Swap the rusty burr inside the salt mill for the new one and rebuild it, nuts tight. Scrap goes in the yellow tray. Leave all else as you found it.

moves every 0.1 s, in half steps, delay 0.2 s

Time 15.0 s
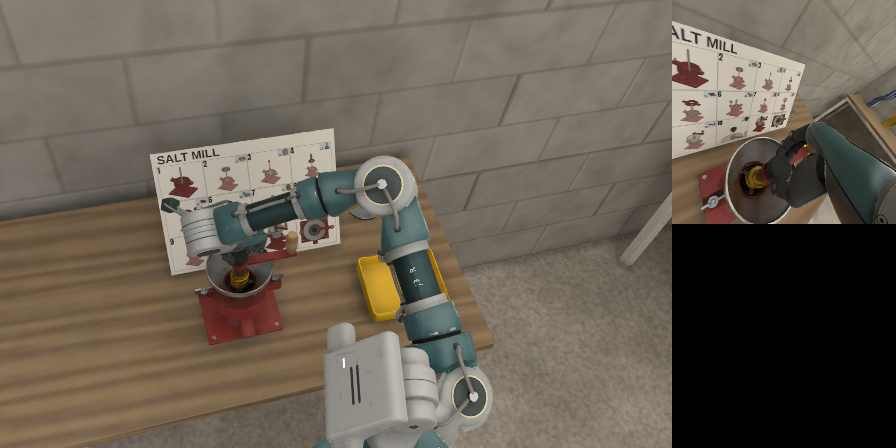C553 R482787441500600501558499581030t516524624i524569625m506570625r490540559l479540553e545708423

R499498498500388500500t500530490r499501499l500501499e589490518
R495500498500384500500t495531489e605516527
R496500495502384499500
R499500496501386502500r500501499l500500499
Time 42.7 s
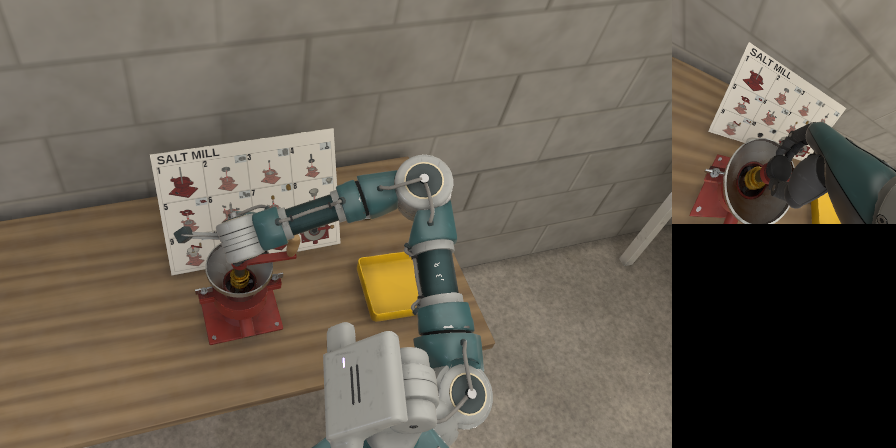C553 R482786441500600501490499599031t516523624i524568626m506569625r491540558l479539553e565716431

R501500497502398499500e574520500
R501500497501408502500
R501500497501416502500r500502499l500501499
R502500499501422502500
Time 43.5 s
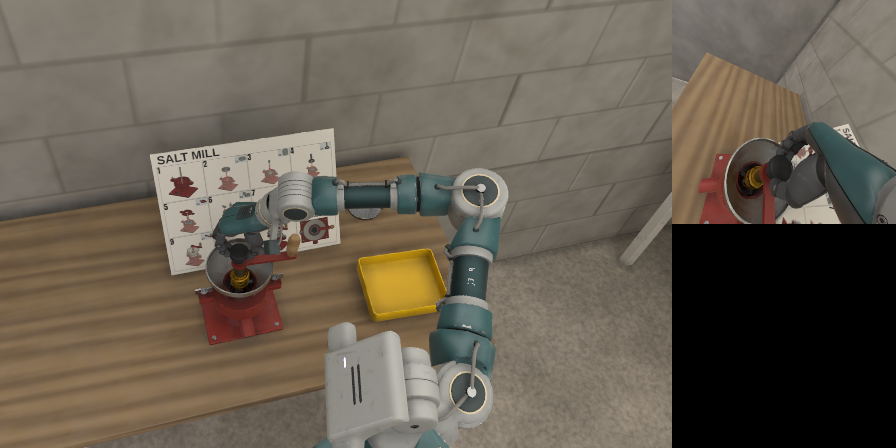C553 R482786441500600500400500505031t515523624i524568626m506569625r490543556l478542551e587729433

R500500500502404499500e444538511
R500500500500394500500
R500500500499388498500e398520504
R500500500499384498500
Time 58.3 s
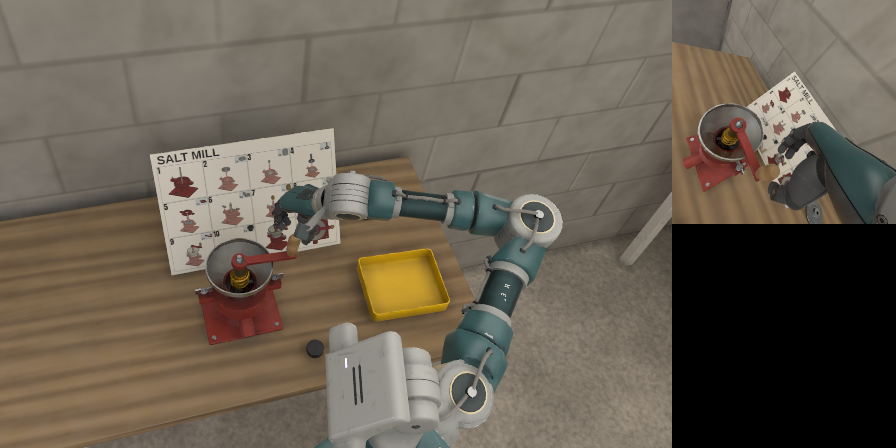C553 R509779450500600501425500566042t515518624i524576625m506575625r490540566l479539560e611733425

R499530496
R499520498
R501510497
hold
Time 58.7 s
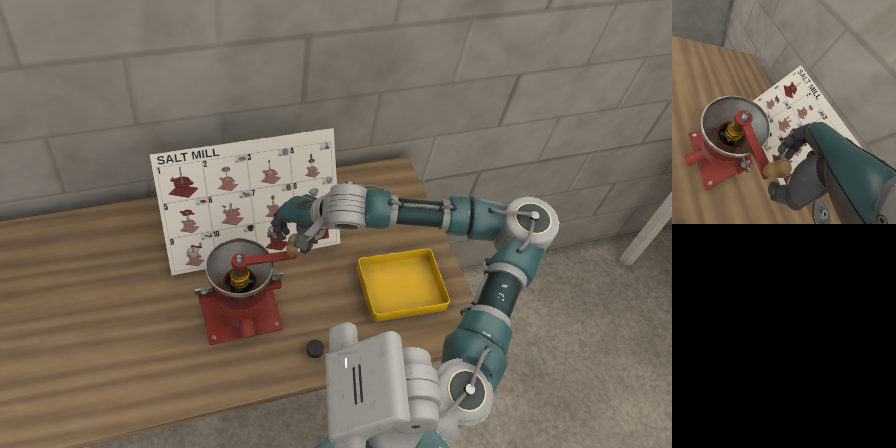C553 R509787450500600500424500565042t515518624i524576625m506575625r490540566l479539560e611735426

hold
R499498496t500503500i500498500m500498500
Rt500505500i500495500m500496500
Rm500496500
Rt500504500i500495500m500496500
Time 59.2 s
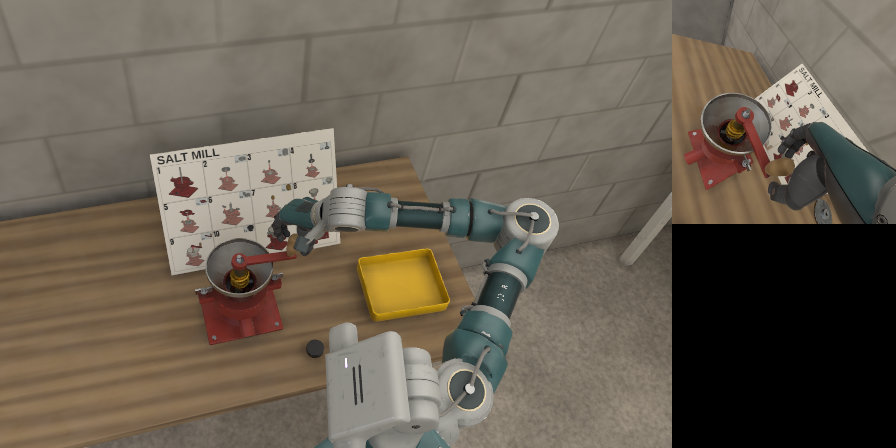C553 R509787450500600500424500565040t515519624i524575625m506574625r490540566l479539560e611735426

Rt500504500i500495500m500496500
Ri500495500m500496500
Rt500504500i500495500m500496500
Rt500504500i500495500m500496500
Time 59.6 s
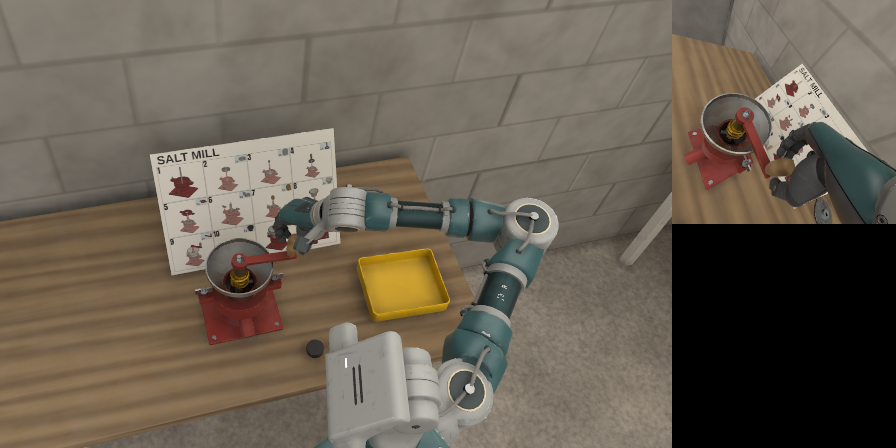C553 R509787450500600500424500565030t515524624i524569625m506569625r490540566l479539560e611735426

Rt500504500i500495500m500496500
Rt500504500i500495500m500496500
Rt500499500i500501500m500495500
Rt501509498i499496499m500497499r500500499
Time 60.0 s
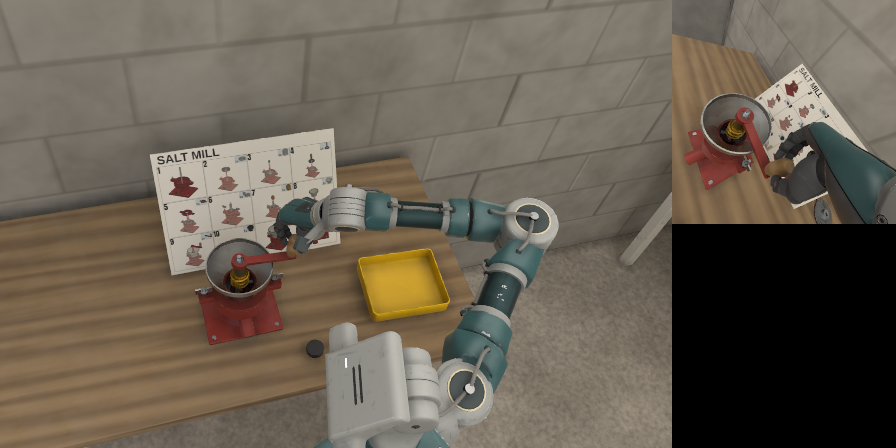C553 R509787450500600500424500565020t515528625i524563626m506564625r490540566l479539560e611735426

Rt501519494i498491497m499494497r500500497l500500498
Rt501520494l501500497
Rt501517495m500493497r500500497
Rt502517495i499490497m500492497r500500497l501501497
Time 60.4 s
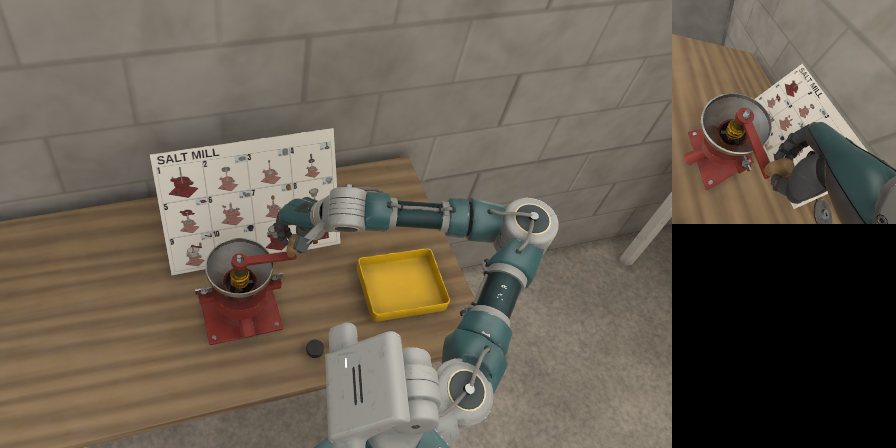C553 R509787450500600500424500565018t515530624i524562626m506563625r490540564l479539558e611735426

Rr500500497
Rr500500497l500500498
Rr500500497l500500498
R499498496
R497492497r500501497l500501498
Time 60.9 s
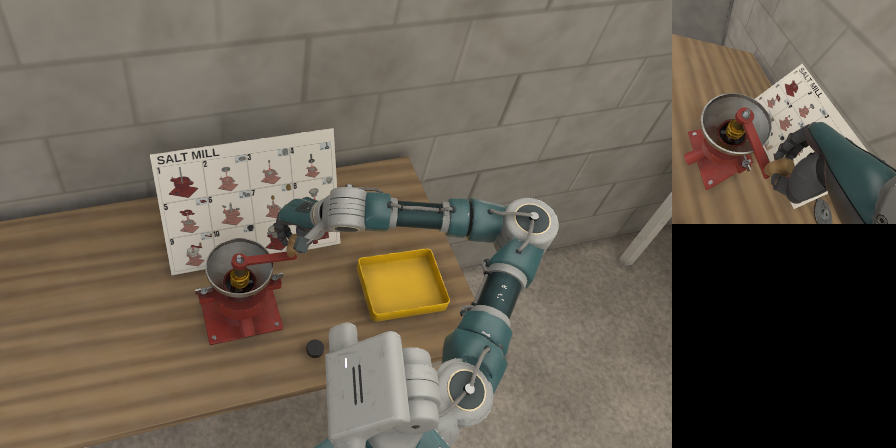C553 R509787450500600500424500565017t515530624i524562626m506563625r490540560l479539554e611735426

R494486496
R492482494
R492480494r499501499l500501499
R494476496e496484499
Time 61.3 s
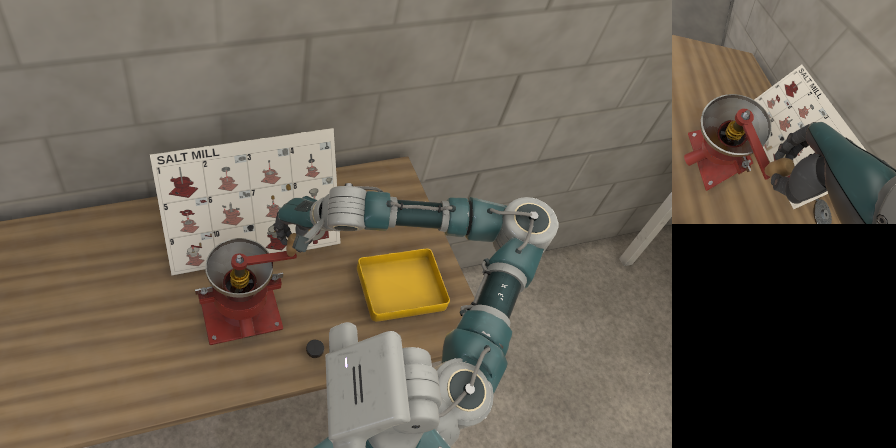C553 R508786449500600500424500565017t515530624i524562625m506563625r490541557l479540552e610735426

R499472496t502520494i498490497m500491496r500501499l500501499e499486498
R499466496t502522493i498488496m500489496r500502499
R501464497t502524491i497487495m500488494
R501464497
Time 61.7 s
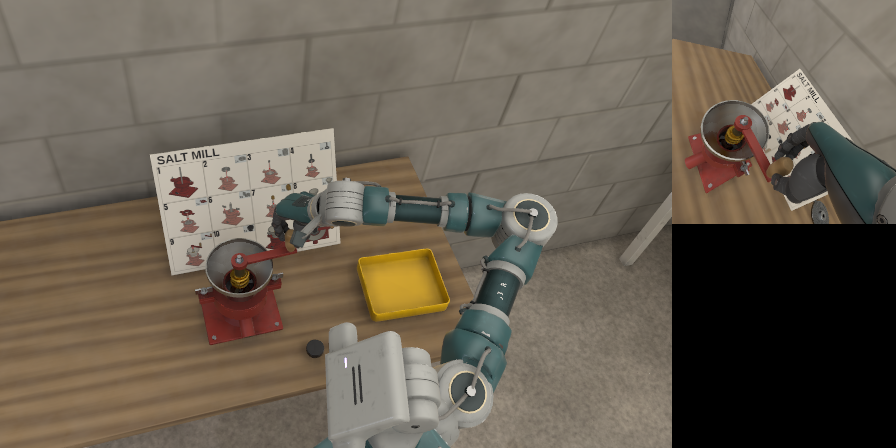C553 R507781449500600500424500565017t515530624i524562626m506563625r490542556l478541551e610732426

R501472496
R499482496m499488495
hold
hold
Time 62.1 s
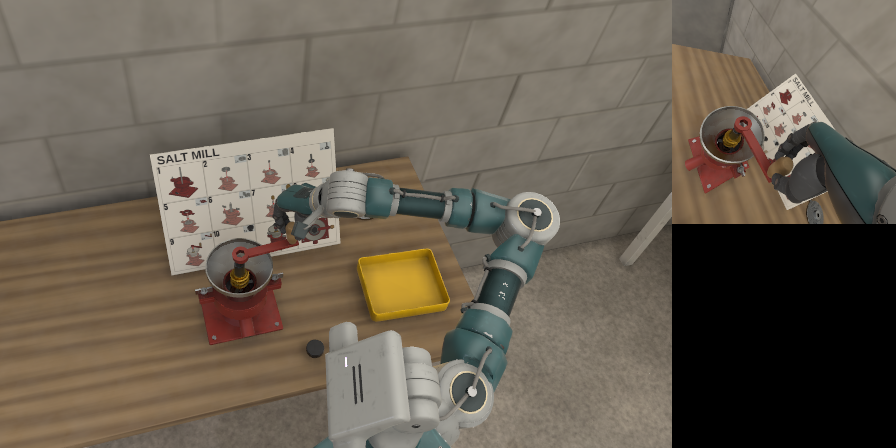C553 R508775449500600500424500565017t515530624i524562625m507563625r490543556l478542551e610731426

R499498496
hold
Re505486496
Re502470493
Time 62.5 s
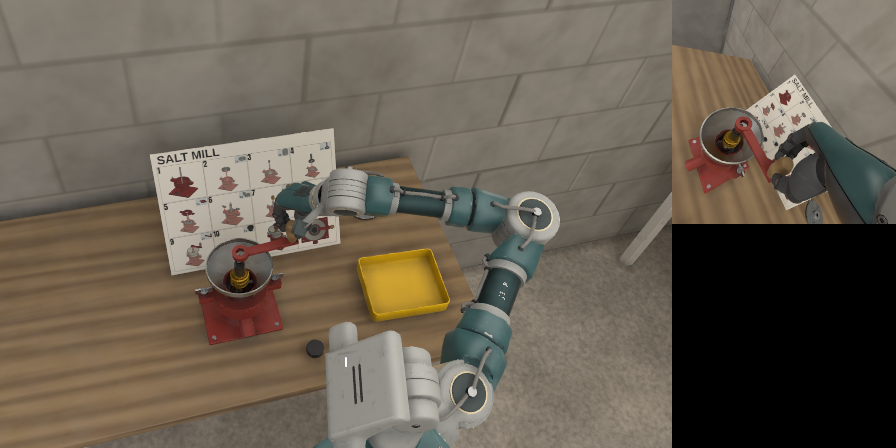C553 R508775449500600500424500565017t515531624i524562626m506563625r490543556l478542551e610731426

Re501462491
R499498496e499460490
Rt504523492i498486495e500462489
Re496460489
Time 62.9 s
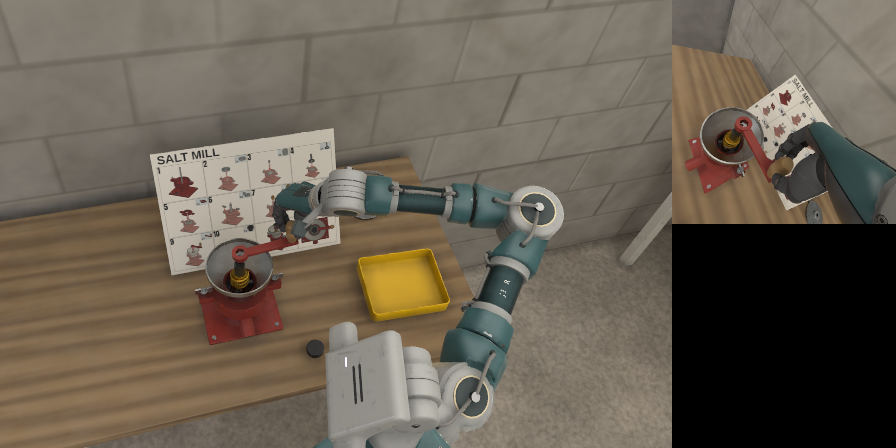C553 R508775449500600500424500565017t515531624i524562626m506563625r490543556l478542551e610726425

R499496496499500503500e497456486
Re495454485
Re496468489
hold
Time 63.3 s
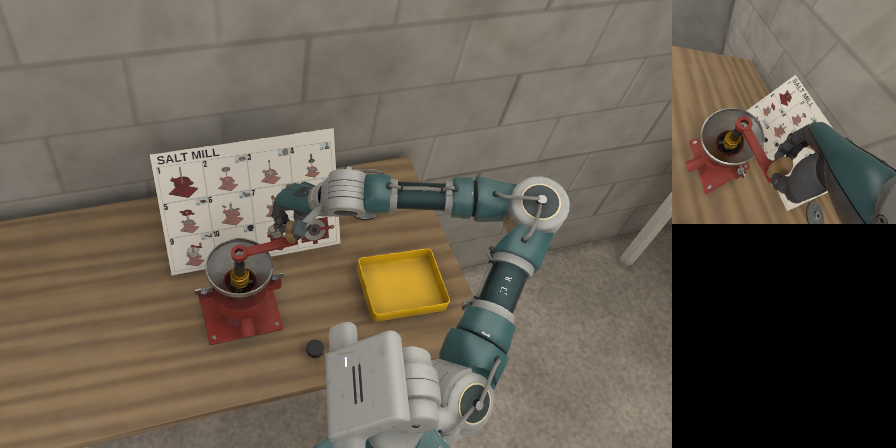C553 R507775449499600500424500565017t515530624i524562626m506563625r490543556l478542551e608714422

hold
R511488488500494500500
R521478474500486500500e536532494
R532472459499478503500e554554490
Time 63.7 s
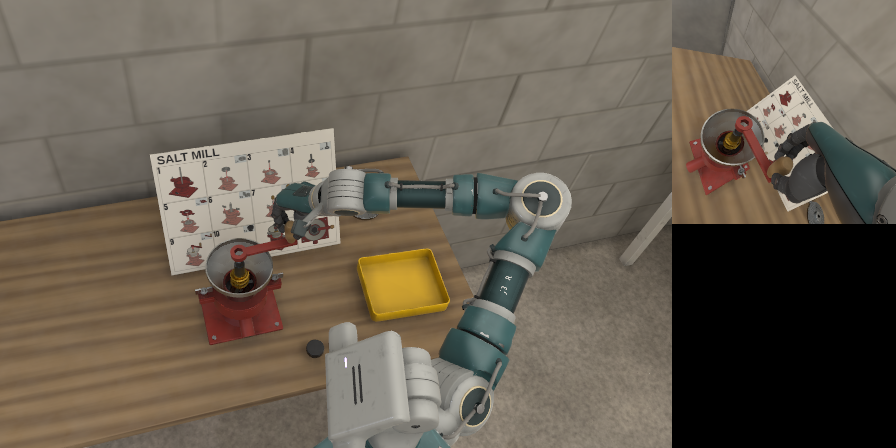C553 R508775449500600500424500565017t515530624i524562626m506563625r490543556l478542551e608712421

R540478452499472503500e561570487
R541490454499470503500e555564483
R536506458496474501500e547552482
R527524467496480501500
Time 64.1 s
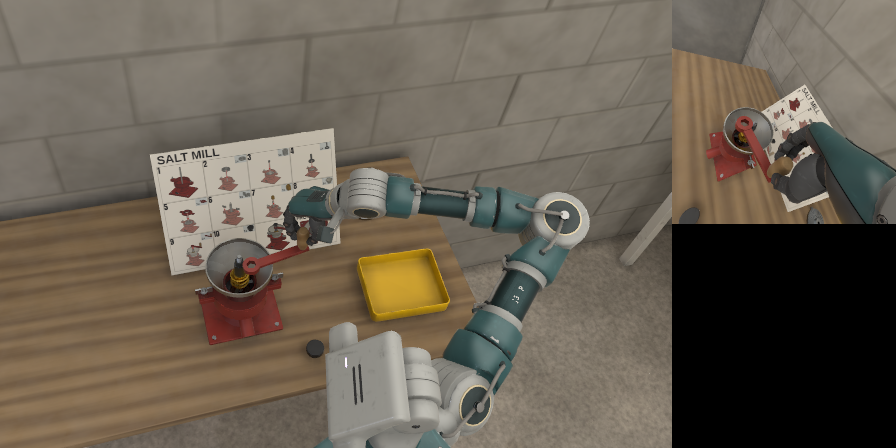C553 R516770440498600499413499549017t515530624i524562626m506563625r490543556l478542551e620724418

R517540477498486501500
R509558484500492500500
R507572489498496501500
R507586491498496501500
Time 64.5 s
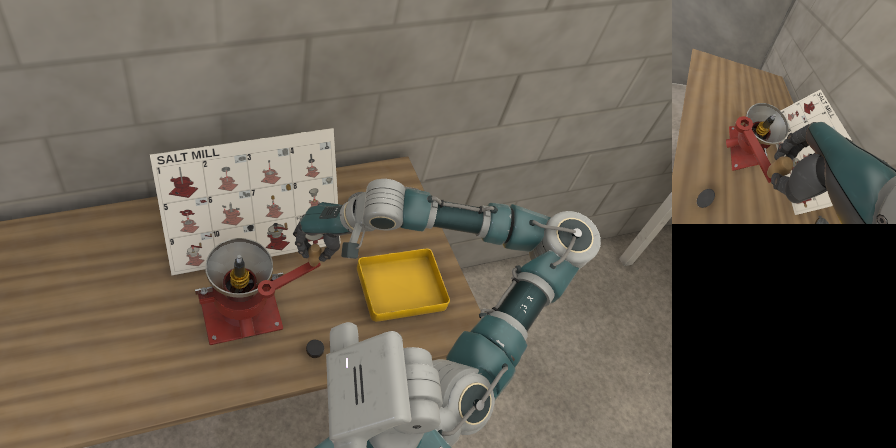C553 R520776436498600497408499540017t515530624i524562626m506563625r490543556l478542551e625730416

R507594491500496500500
R507596489500496500500e503532501
R507596489501496502500e503534501
R507596491501494502500e497528503
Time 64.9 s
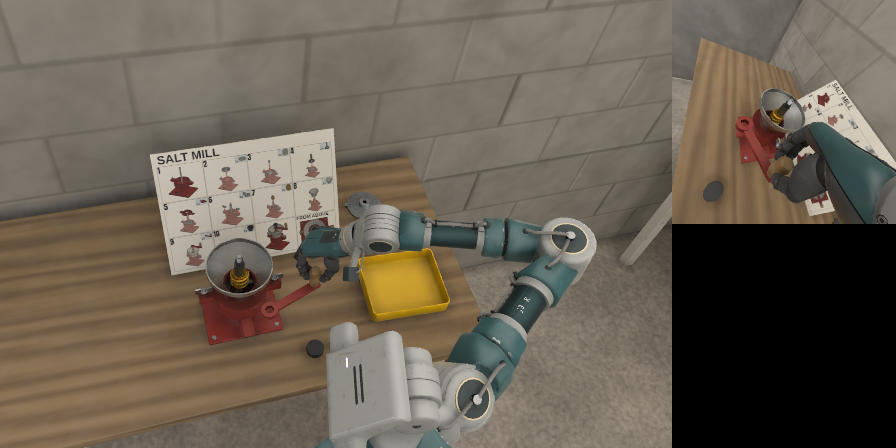C553 R522798434499600496407500537017t515530624i524562626m506563625r490543556l478542551e626737416

R507594491e494526508
R507592491500496500500e486520509
R507588489498496501500e486520513
R504576492
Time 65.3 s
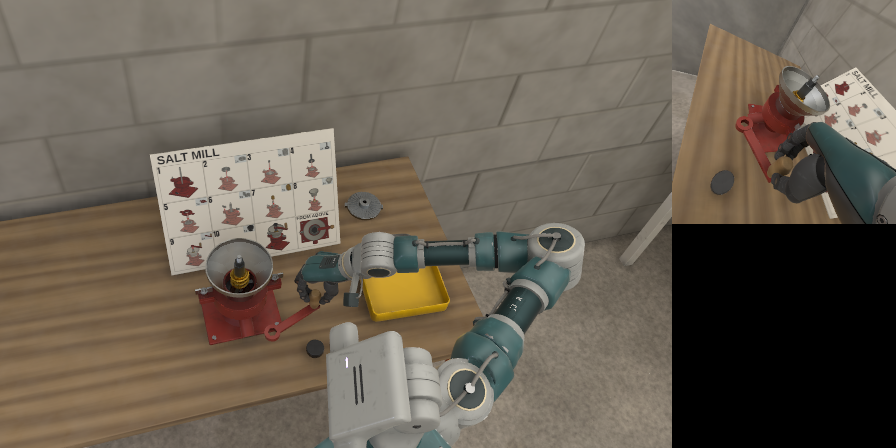C553 R523818432498600496406500533017t515530624i524562626m506563625r490543556l478542551e625742418

R504564492500498500500
R502546495
R501532496
R499522498501500502500
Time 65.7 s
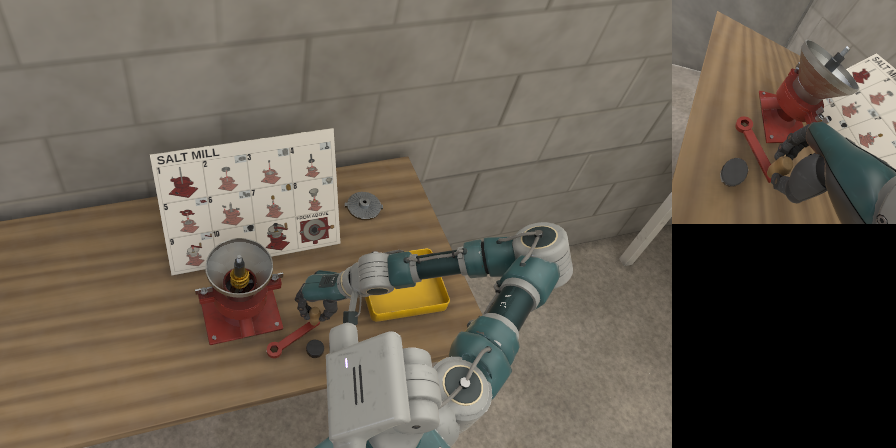C553 R524831432498600495405500531017t516530624i524562626m506563625r490543556l478542551e622745420

R499516498
R499508498
hold
R501506497
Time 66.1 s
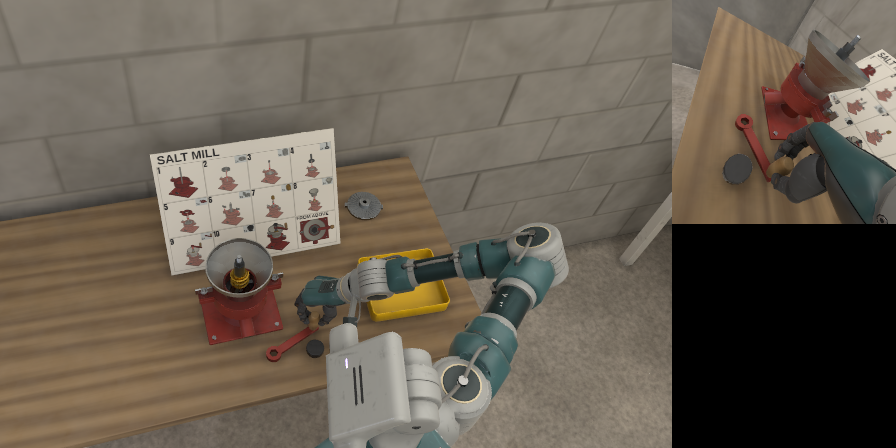C553 R524835432497600495405499531016t516530624i524561625m506563625r490543556l478542551e620746421

hold
R501508497t501518494i498490496m500491496
Rt500506499i499496499m500497499
Rt500499500i500501500m500501500
Ri500502500m500502500
Rt500499499i500502500m500502500
Rt500499500i500502500m500502500
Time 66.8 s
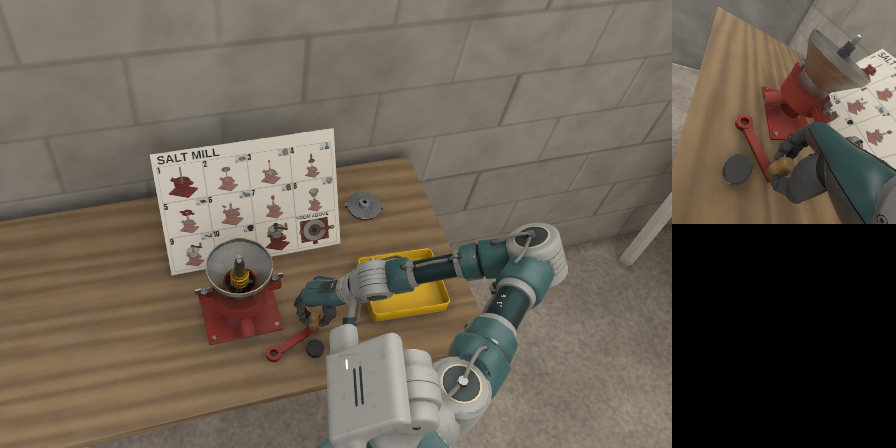C553 R524836432497600495405499531020t515528624i524563625m506564625r490543556l478542551e620747421

Rt500495500i500507500m500505500r500499501l500499501
Rt500490500i500513500m500511500r500499502l501497503
Rt500492500i499510500m500509500r500498506l501498505
Rr500499504
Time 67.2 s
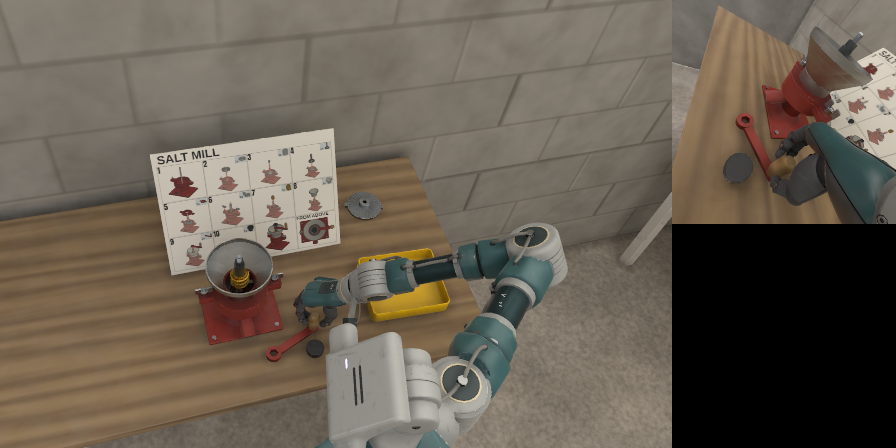C553 R524836432498600495405499531032t515523624i524570625m506570625r490542557l478540552e620747421

Rr500497504
Rr500499505l500500502
R499496496
R499486496l500500502
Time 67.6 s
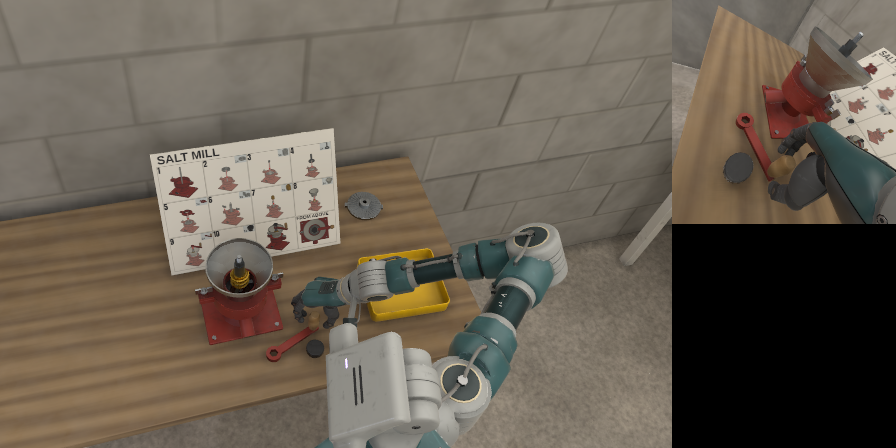C553 R524836432498600495405499531042t515518624i523576625m506575625r490540562l479539556e620747421

R499472496l500500502
R499462498
R499458496
R499466496
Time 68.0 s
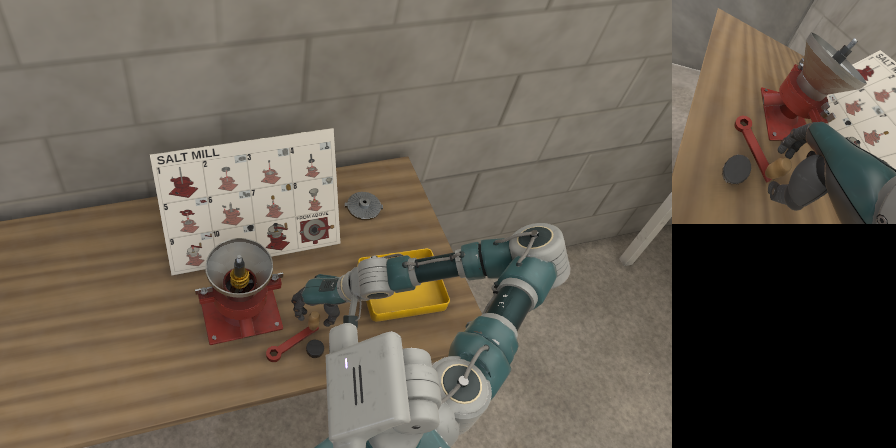C553 R524833432498600495405499532042t515518624i523576625m506575625r490540566l478539559e621746420

R499476496l501500501
hold
R499496498
hold
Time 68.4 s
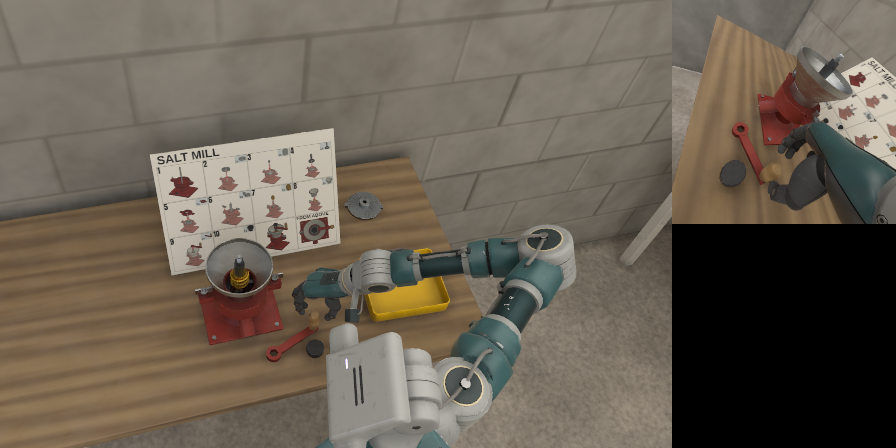C553 R524826432498600495405499531042t515518624i523576625m506575625r490540566l479539560e623744419

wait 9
R501498497502500499500
hold
hold
hold
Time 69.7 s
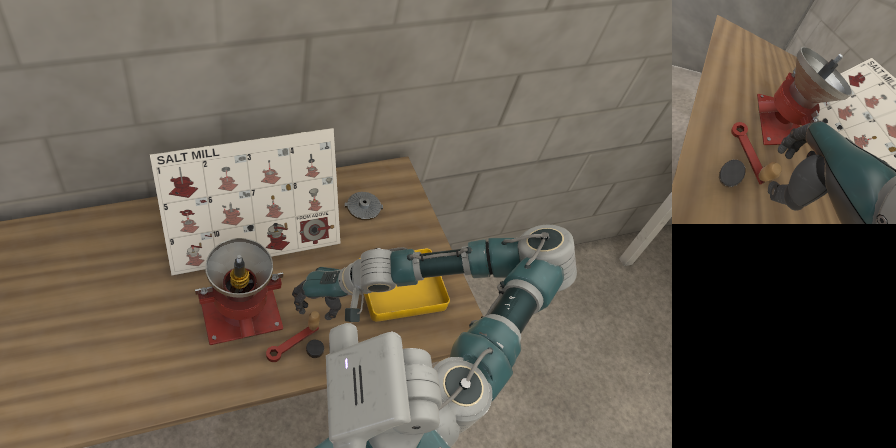C553 R524826432498600496405499531042t515518624i523576625m506575625r490540566l479539560e624744418

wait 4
R497500497499498498500
Re509524490
hold
Re514526487
hold
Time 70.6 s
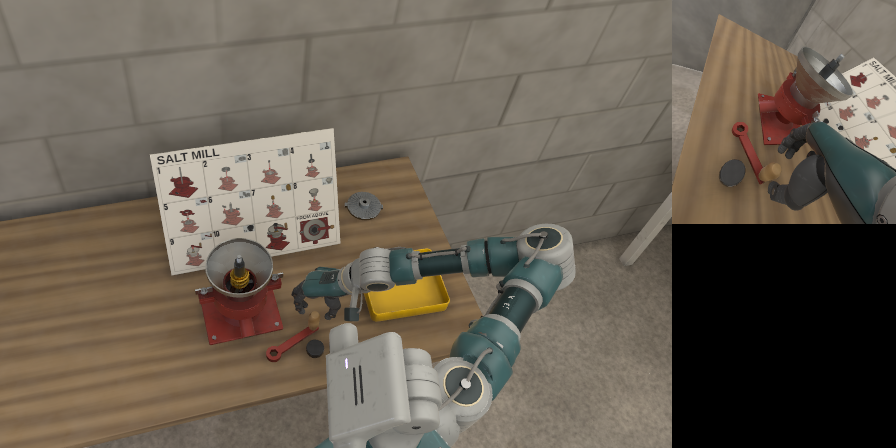C553 R524826432499600496405500531042t515518624i523576625m506575625r490540566l479539560e623744419

R499498496
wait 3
R494478500504496505500t500501500i500499500
R487456505506492511500t500507500i500496500m500498500r500500499l500500499
R481436507506488517500t500501500i500498500m500499500r500500501l499500500
R477424508505486520500t500507499i500496500m500497500r500500499l500500499
R474416509506486523500t500498500i500501500m500500501r500500501l500500501
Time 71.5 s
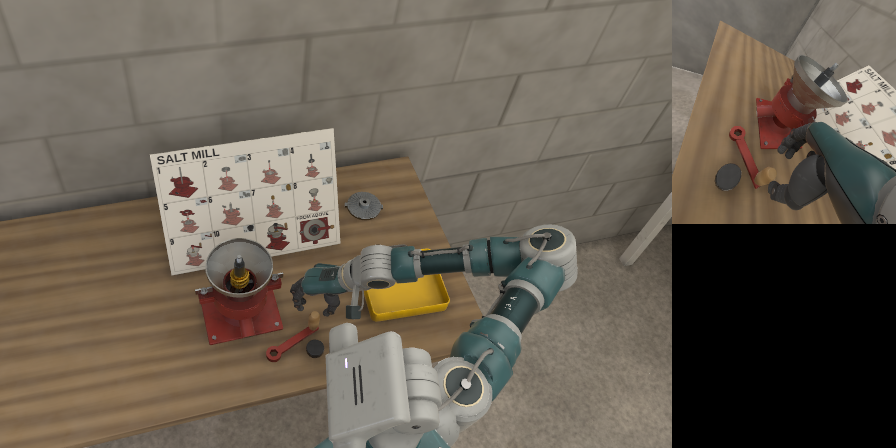C553 R522820433494600498404495527037t515522624i523573625m506574625r490540565l479539559e625744417

R474416511506486523500l501500500
R474416511505484521500
R474418511505484521500
R474432509503484522500t500499500
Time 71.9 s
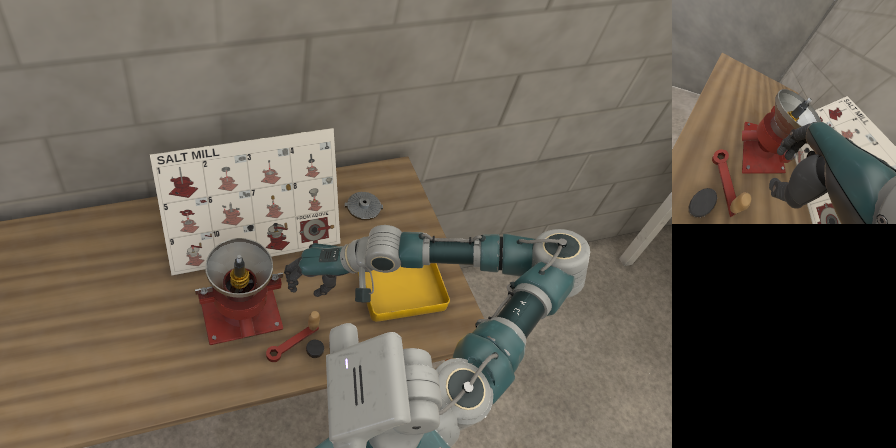C553 R516803435478598500404478516037t515521624i523573625m506574626r490540566l479539560e628743414

R476446510503484522500
R474464511502484523500
R474478511502484523500
R475488513502484523500
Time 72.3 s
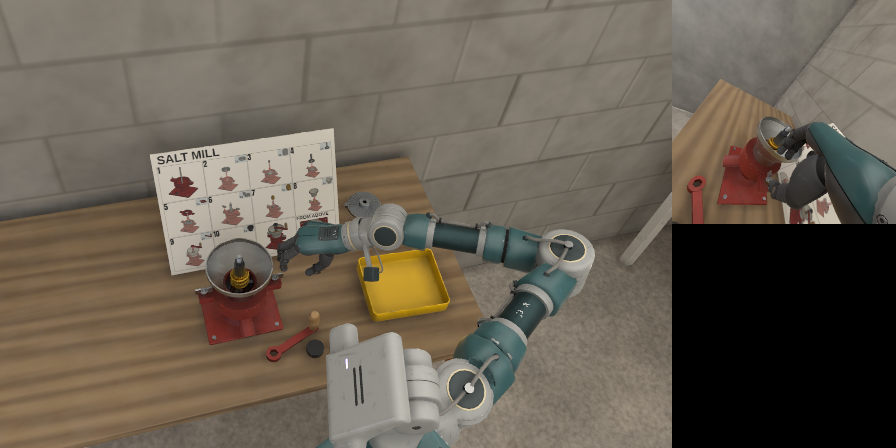C553 R511790438463593500407463504038t515520624i523574625m506574626r490540566l479539559e628742415

R475494513502484523500
R475498513502484523500
R475500513502484523500
R474500511500484523500e476534515
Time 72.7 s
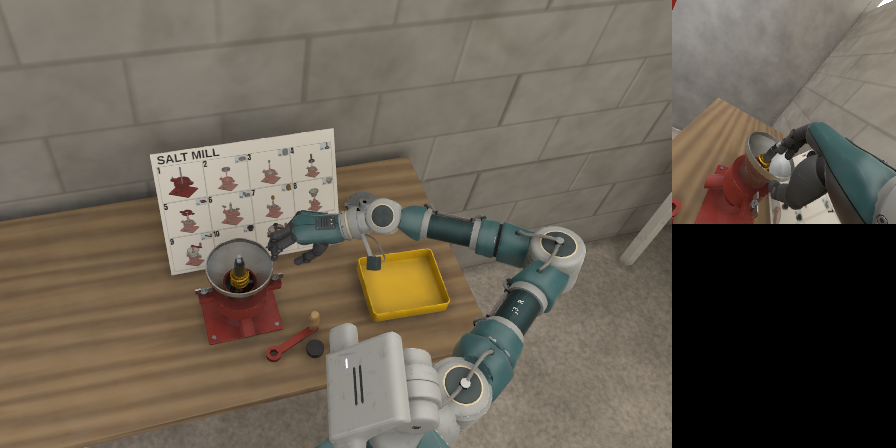C553 R505788441449586495414449494039t515520624i523574625m506574626r490540566l479539559e624745418

R474502511499486522500e477552512
R482510508499490515500e478550510
R491520503499494509500e485538505
R496516499e496522499
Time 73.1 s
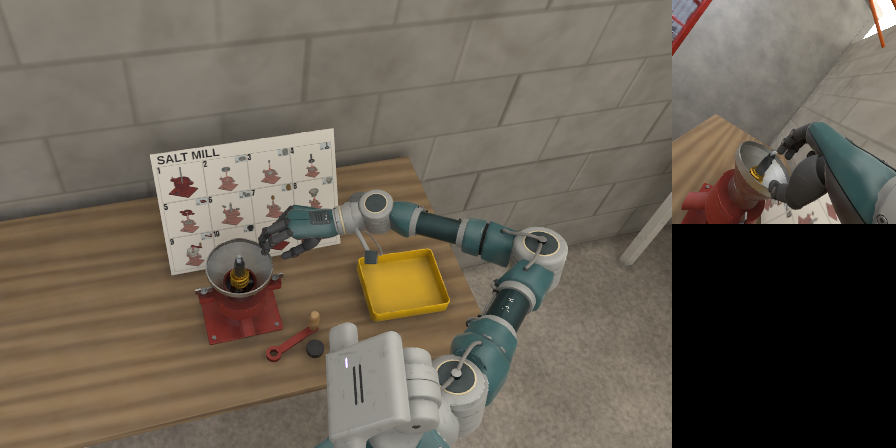C553 R500788444438578489423437486039t515520624i523574625m506574626r490540566l479539559e620751421

hold
hold
hold
hold
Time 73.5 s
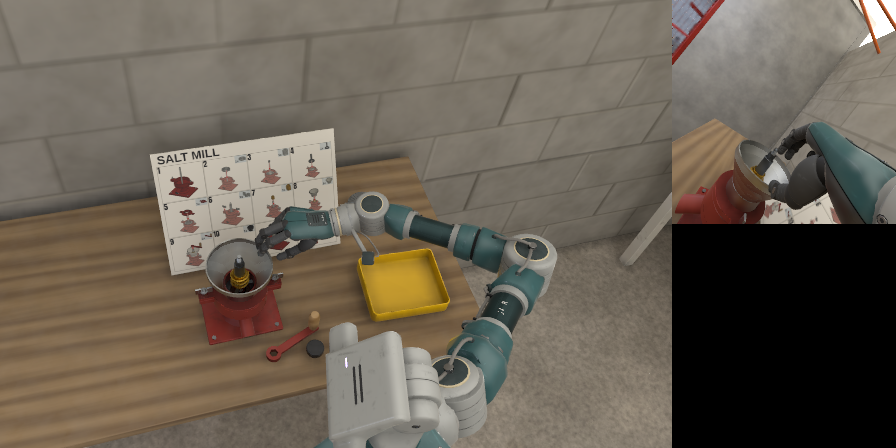C553 R498790445435575487427434485039t515520624i523574625m506574626r490540566l479539559e618756421

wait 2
R499514496
R499530496e494522500
R499540496500498500500e493532498
R499540496e494534496
R498536494e494530496
